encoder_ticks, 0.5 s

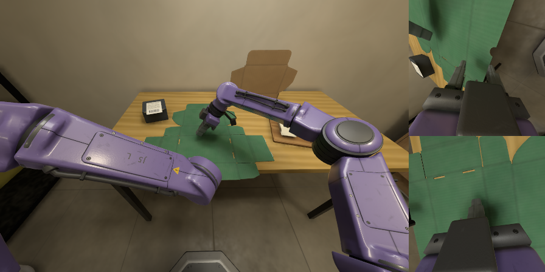R joints 110 19 72 69 -24 -78 -28, 592 11 45, 0 50 -87, 100 0 0, 0. L joints 151 12 61 131 -62 -73 40, 392 27 39, 58 9 -81, -81 -1 -59, 50. Torso joints 494. Base. Head -1 43. Camera 133 -2 455, 73 -1 -68, -2 -100 0
3294,2265,2867,2830,1769,1166,1732,0,3770,2186,2740,3536,1340,1222,2506,50,494,0,0,2048,2036,2539

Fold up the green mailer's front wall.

3269,2273,2850,2850,1742,1213,1708,0,3748,2148,2714,3549,1278,1258,2556,50,494,0,0,2048,2036,2539
